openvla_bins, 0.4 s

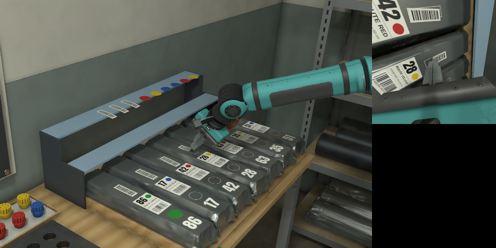R 30 69 1453, -48 61 63, -66 -72 20, 0. Camera 782, 5 -90 -43

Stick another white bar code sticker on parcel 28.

125 128 130 99 144 88 48
